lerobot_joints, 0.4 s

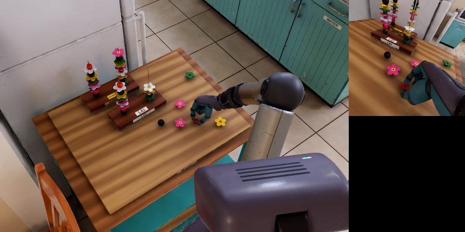R joints 56 46 15 98 52 43 -90, 492 -212 31, -3 38 -93, 98 17 4, 6, tips 15 32 124, 16 61 125, 7 44 71, -9 40 63, -21 39 57. Torso joints 665. Base. Camera -91 335 1141, 47 -35 -81, -58 -82 2
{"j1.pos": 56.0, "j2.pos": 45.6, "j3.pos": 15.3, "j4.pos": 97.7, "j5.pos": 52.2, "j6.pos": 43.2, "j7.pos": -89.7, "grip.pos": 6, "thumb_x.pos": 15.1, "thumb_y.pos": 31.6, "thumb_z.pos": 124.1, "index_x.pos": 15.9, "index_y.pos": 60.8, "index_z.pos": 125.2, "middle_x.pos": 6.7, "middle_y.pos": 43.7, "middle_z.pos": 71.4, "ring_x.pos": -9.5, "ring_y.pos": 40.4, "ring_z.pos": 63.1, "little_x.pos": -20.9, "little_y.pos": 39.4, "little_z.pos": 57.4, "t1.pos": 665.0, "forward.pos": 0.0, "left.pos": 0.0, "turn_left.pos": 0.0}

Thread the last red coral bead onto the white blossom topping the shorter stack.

{"j1.pos": 51.6, "j2.pos": 41.4, "j3.pos": 14.7, "j4.pos": 95.1, "j5.pos": 50.4, "j6.pos": 45.2, "j7.pos": -81.2, "grip.pos": 0, "thumb_x.pos": 15.8, "thumb_y.pos": 39.9, "thumb_z.pos": 122.0, "index_x.pos": 17.3, "index_y.pos": 53.5, "index_z.pos": 123.0, "middle_x.pos": 6.7, "middle_y.pos": 43.8, "middle_z.pos": 67.3, "ring_x.pos": -10.4, "ring_y.pos": 40.4, "ring_z.pos": 59.4, "little_x.pos": -20.5, "little_y.pos": 39.5, "little_z.pos": 54.6, "t1.pos": 665.0, "forward.pos": 0.0, "left.pos": 0.0, "turn_left.pos": 0.0}
